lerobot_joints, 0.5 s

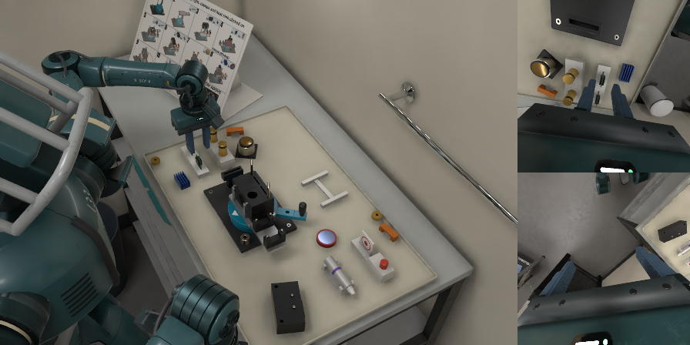R joints 131 48 -103 112 -58 97 -117, 371 -189 1168, 0 0 -100, 0 100 0, 110. L joints 101 124 -101 127 -96 93 -51, 195 499 958, -1 0 -100, -82 -57 0, 30. Torso joints 413. Base. Camera 469 -504 1935, -8 69 -72, 99 12 0
{"right_j1.pos": 131.0, "right_j2.pos": 47.8, "right_j3.pos": -103.1, "right_j4.pos": 112.0, "right_j5.pos": -58.2, "right_j6.pos": 96.6, "right_j7.pos": -117.1, "right_grip.pos": 100, "left_j1.pos": 101.4, "left_j2.pos": 124.1, "left_j3.pos": -100.7, "left_j4.pos": 127.2, "left_j5.pos": -95.9, "left_j6.pos": 93.2, "left_j7.pos": -51.5, "left_grip.pos": 27, "t1.pos": 412.6, "forward.pos": 0.0, "left.pos": 0.0, "turn_left.pos": 0.0}

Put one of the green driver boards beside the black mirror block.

{"right_j1.pos": 131.1, "right_j2.pos": 47.8, "right_j3.pos": -103.0, "right_j4.pos": 111.9, "right_j5.pos": -58.2, "right_j6.pos": 96.7, "right_j7.pos": -117.1, "right_grip.pos": 100, "left_j1.pos": 100.8, "left_j2.pos": 126.1, "left_j3.pos": -105.5, "left_j4.pos": 125.9, "left_j5.pos": -99.6, "left_j6.pos": 88.6, "left_j7.pos": -54.3, "left_grip.pos": 27, "t1.pos": 411.9, "forward.pos": -0.1, "left.pos": -0.1, "turn_left.pos": 0.0}
